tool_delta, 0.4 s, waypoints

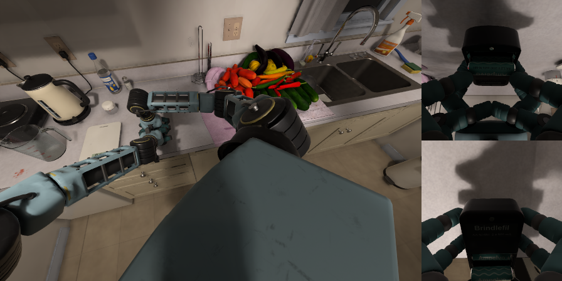R -256 554 406, -4 99 17, 97 0 24, 55, tips 19 -36 120, 19 36 121, -19 36 122, -19 -36 121. L -247 522 368, -19 64 74, -97 -1 -24, 36, tips 19 25 109, 19 -27 111, -19 -5 107, -19 5 107. Camera 615, 0 84 54, 100 0 0

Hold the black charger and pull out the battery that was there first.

R501499500500500500485t499531488i500455474m500455473r500544474 L499501497500500500485t500484490i500525482m500515485r500485485
